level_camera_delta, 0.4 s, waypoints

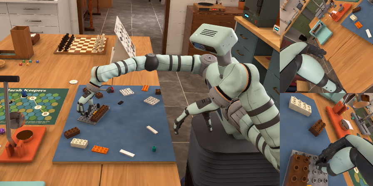R -234 718 1046, 1 100 -1, -78 0 -63, 8, tips 12 28 104, 20 48 106, 6 49 105. L 173 472 621, 0 100 0, 100 0 4, 81, tips 13 10 103, 18 -89 104, 3 -90 105. Base. Camera 775, 2 50 87, 100 -3 0

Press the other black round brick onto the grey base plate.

R500504500501500501492t502510497i499493497m499496499 L500500500 B500500500
